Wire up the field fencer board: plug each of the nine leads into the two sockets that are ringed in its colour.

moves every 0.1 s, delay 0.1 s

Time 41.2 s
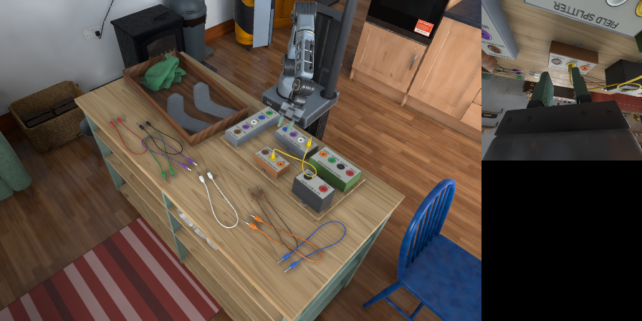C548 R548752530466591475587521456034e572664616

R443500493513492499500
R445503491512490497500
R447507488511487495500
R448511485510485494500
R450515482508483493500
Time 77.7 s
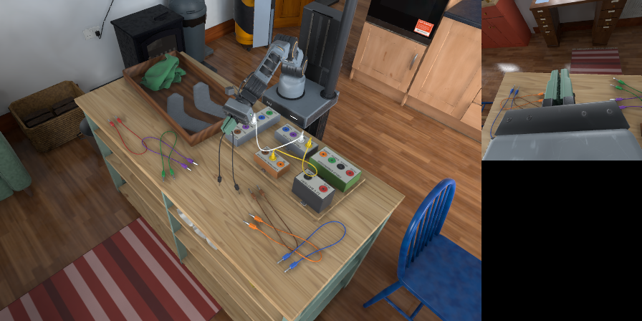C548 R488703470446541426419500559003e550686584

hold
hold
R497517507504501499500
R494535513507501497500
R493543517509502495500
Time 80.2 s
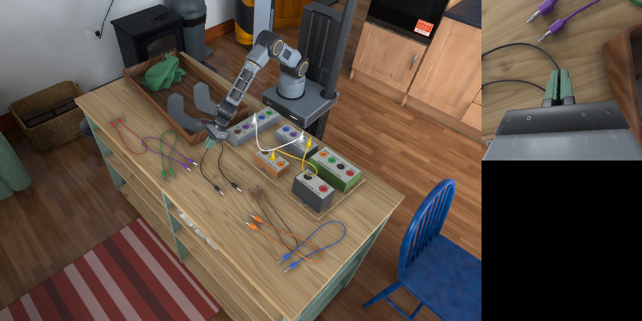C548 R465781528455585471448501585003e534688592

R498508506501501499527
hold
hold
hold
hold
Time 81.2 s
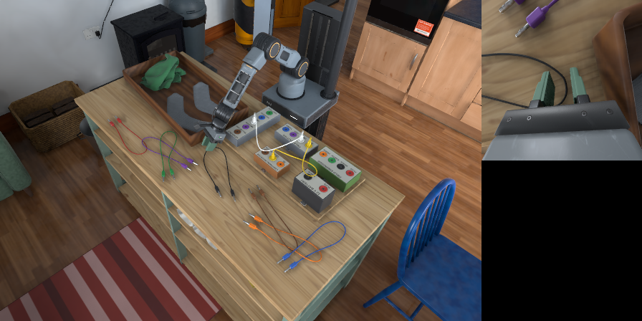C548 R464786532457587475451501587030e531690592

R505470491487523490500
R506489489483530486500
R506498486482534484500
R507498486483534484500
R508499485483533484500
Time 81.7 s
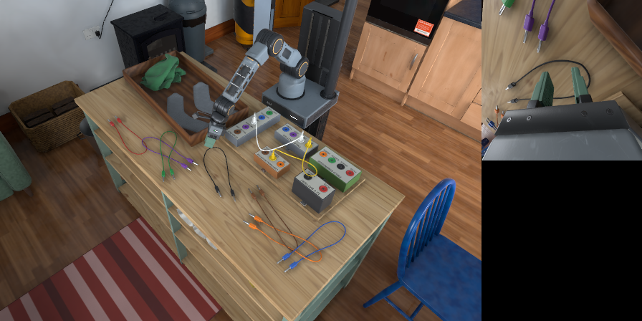C548 R467776526463588471503532595034e534686594

R508500485483534483500
R508499485484534482500
R508498484484534481500
R509499484485533481500
R509499484485533481500
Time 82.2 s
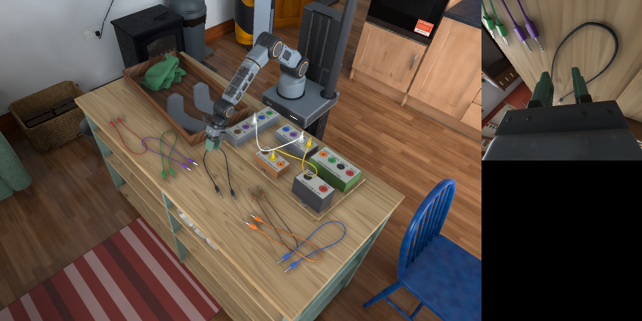C548 R471775518472590465568544558034e534688591

R509499484486532480500
R509499483487532479500
R510499483487533478500
R510499483488532478500
R509499483489531477500
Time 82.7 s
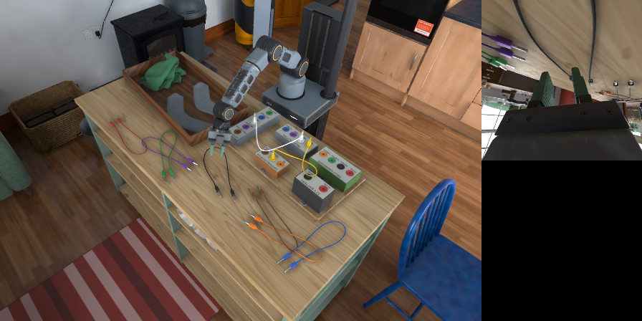C548 R477775509483588457598517496034e534691588

R509499482489531477500
R510499482490531476500
R510499482491531475500
R510499482491530474500
R510500482491530473500
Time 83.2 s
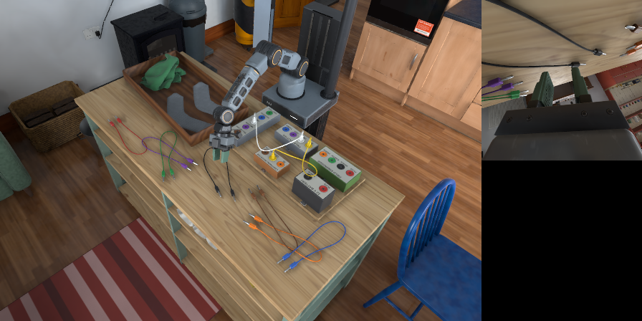C548 R482774499494585448576470443034e533695585

R509499482492529473500
R509499482493528472500
R509498481494528471500
R509498482495527471500
R509498482495527471500
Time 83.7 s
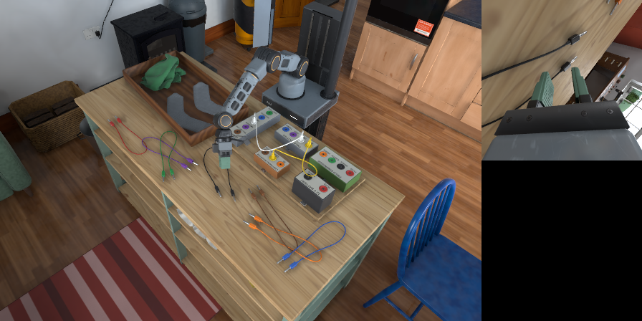C548 R487773489505578437513437423034e532700582

R509498481495526469500
R508497481495525469500
R507498482496525468500
R507497482497524467500
R507497482497523467500
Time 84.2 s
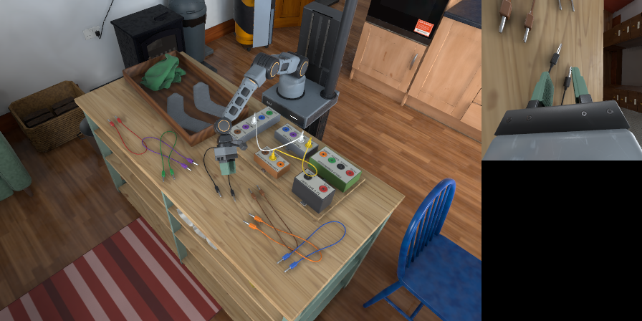C548 R491772479515566427442446439034e531706579

R506496482497522467500
R506496482497520467500
R504503485498516472500
R503509489499512479500
R502509493499507486500
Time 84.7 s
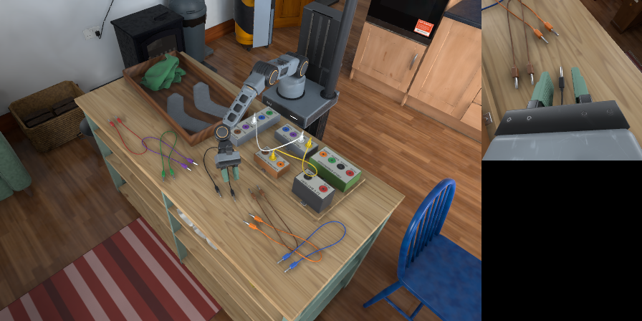C548 R494772470521553418405489469034e530713575

R501506496499504492500
R500503499499502496500
hold
R500500500500500500500
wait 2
R501514499500498500500
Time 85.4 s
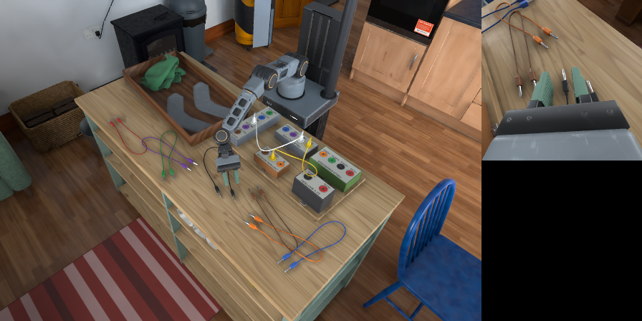C548 R495774468522550416403500475034e530717574

R501528499500496500500
R500530499
R500520500
R501513501
R500510500
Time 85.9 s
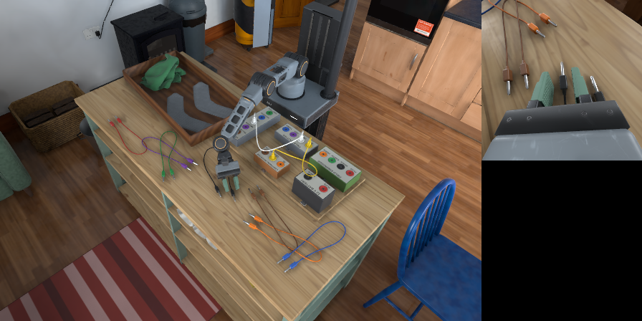C548 R495785468525550417404500471034e528726573

R500505500
R500502500
hold
R500502500501500500466
hold
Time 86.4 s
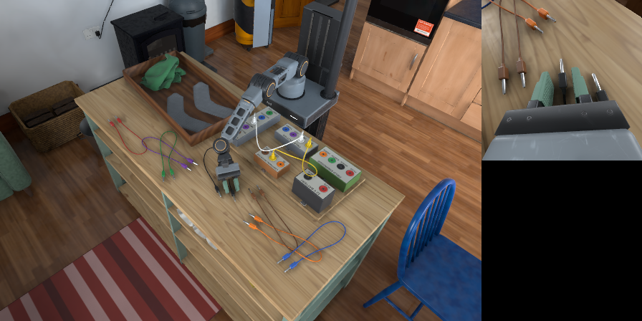C548 R495787468525549417404500472034e528728572

hold
R500502500500500500500
hold
hold
hold
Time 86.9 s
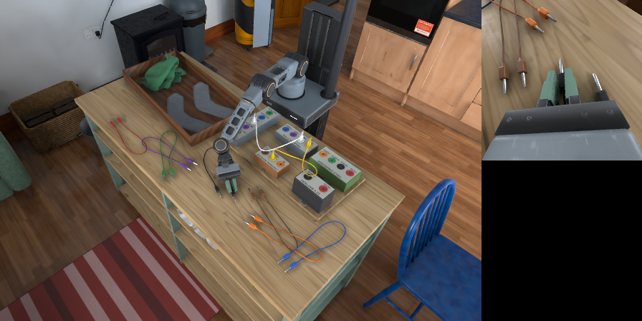C548 R495787468525550417404500471013e528728572

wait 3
R499479501499500501500
R498456503498500503500
R496443508497499507500
R494447514498497510500
R491452520500495514500
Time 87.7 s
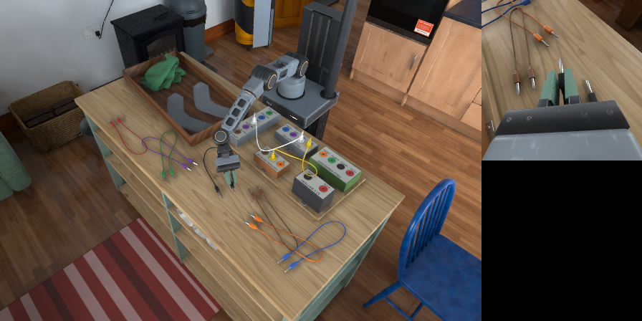C548 R494772470523549416404494471013e529716575

R489453525501494518500
R488456527501492521500
R487460527502490523500
R487464526502490525500
R488465524502490526500
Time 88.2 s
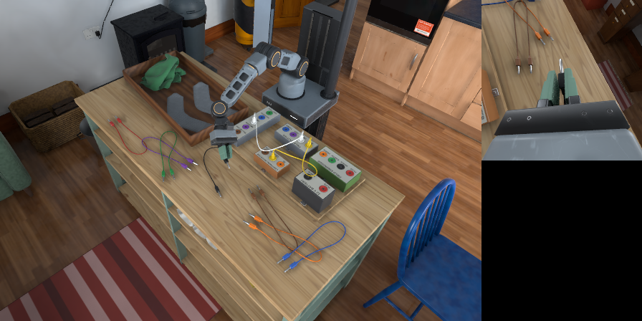C548 R488748482515556418416463459013e532695586

R488467523503490525500
R488469522504489525500
R490471521504489524500
R490471520504490524500
R490472519505490524500
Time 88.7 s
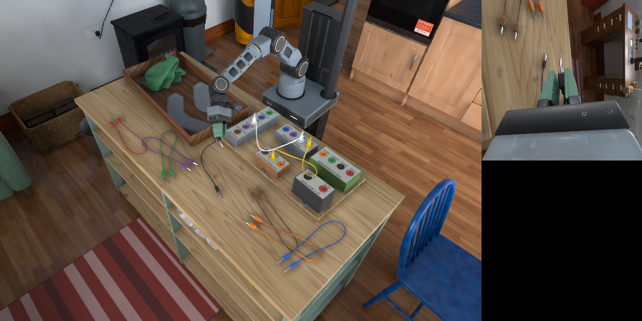C548 R482730495502564423451434443013e537683595

R490472519505489525500
R490472519506489525500
R490472520506490524500
R489471520507490524500
R489471520508491524500
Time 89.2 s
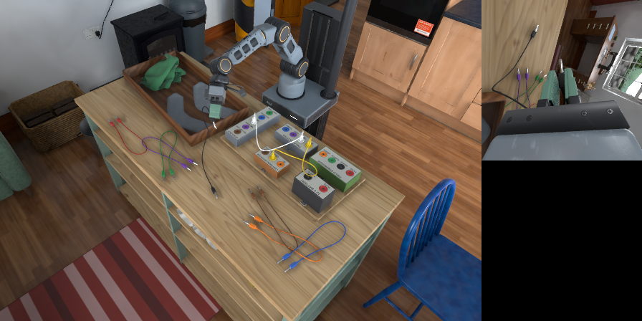C548 R477715505486569429497428431013e542676603

R489470521508491524500
R489470521509491524500
R489468522509492524500
R489467522509493524500
R488464524510493524500
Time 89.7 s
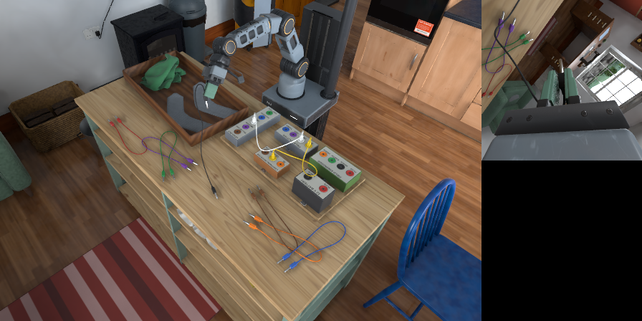C548 R470699517466569436538448424013e547671609

R486461526511494524500
R485458528511496524500
R486456529510498523500
R492456528508499521500
R500461522507499517500
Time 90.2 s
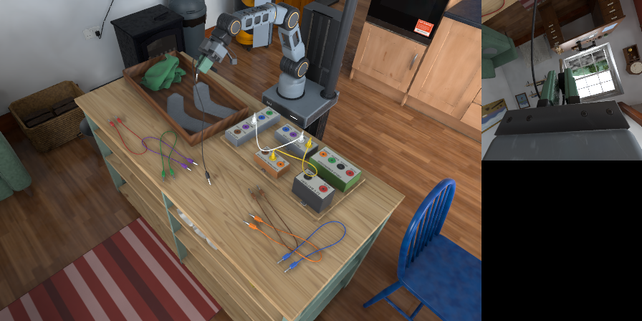C548 R463677531443560444561486422013e552667616

R518485505507496510500
R533509487506494502500
R526513485504496499500
R509505494
hold
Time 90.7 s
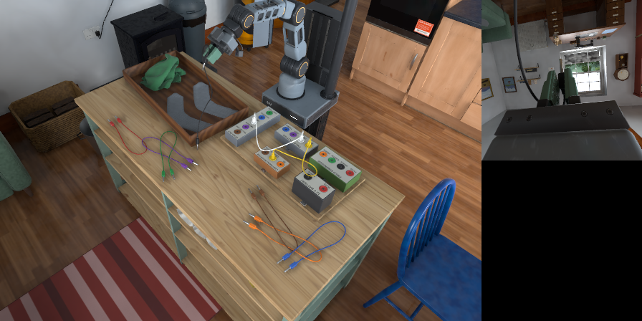C548 R472671532437557447567504426013e559664620

hold
hold
R517512490502497498500
R535523479504494496500
R544527473505493495500
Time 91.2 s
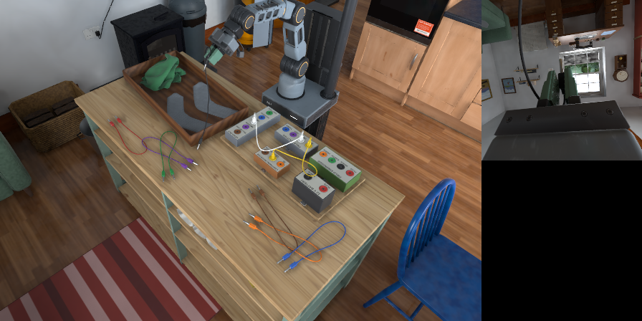C548 R475673531440559446569504427013e559664620

R542527474505494494500
R541528475505494494500
R542528475504494495500
R542527474504495495500
R541527475504496494500
